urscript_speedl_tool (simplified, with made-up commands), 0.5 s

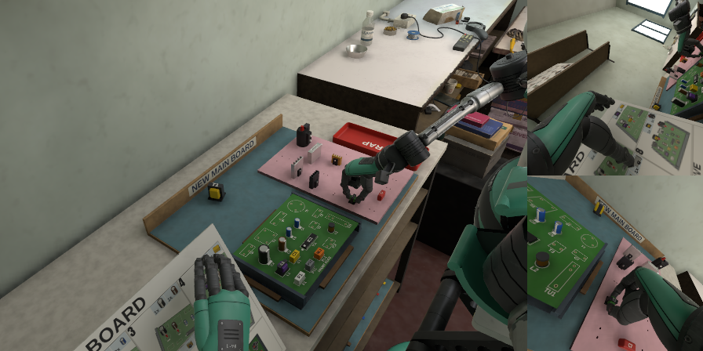R 211 723 792, -3 100 2, -79 -4 61, 3, tips 15 34 124, 16 59 125, 6 44 69, -10 40 61, -21 40 55. L -89 545 367, -39 59 71, -18 71 -68, 96, tips 15 12 123, 21 -106 124, 4 -106 125, -13 -107 122, -28 -104 102. Base. Camera 765, -2 63 78, 100 3 0

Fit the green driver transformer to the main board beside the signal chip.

right: speedl(in_tool([0.009, 0.003, -0.048, 0.00, 0.00, 0.00]), a=5)
right: rq_move(255)
right: set_thumb([0.002, 0.005, -0.002])
right: set_index([0.002, -0.004, -0.003])
right: set_middle([0.000, 0.000, -0.009])
right: set_ring([0.000, 0.002, -0.005])
right: set_little([-0.001, 0.000, -0.004])
left: speedl(in_tool([0.000, 0.000, 0.000, 0.00, 0.00, 0.00]), a=5)
left: rq_move(0)
left: set_thumb([0.000, 0.000, 0.000])
left: set_index([0.000, 0.000, 0.000])
left: set_middle([0.000, 0.000, 0.000])
left: set_ring([0.000, 0.000, 0.000])
left: set_little([0.000, 0.000, 0.000])
set_base([0.000, 0.000, 0.000])
